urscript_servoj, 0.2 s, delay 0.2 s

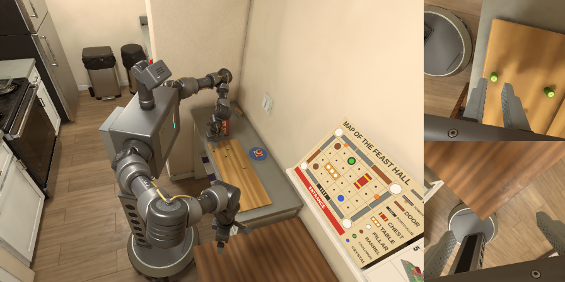R joints -56 134 48 119 -64 12 157, 458 -349 261, 0 0 -100, 0 -100 0, 110. L joints 81 57 -121 134 -64 -29 -82, 305 347 67, 0 0 -100, 89 46 0, 21. Torso joints 928. Base. Camera 461 -805 1217, -11 72 -69, 98 19 4
servoj([-0.9832, 2.3407, 0.8308, 2.0779, -1.1257, 0.2092, 2.7451]) # right
rq_move(0) # right
servoj([1.4144, 0.9973, -2.1031, 2.3316, -1.1113, -0.5089, -1.4242]) # left
rq_move(206) # left
set_torso([0.928])
set_base([0.000, 0.000, 0.0000])

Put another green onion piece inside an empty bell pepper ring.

servoj([-0.9836, 2.3417, 0.8310, 2.0768, -1.1255, 0.2097, 2.7449]) # right
servoj([1.3605, 0.9911, -2.1001, 2.2822, -1.0684, -0.5347, -1.4780]) # left
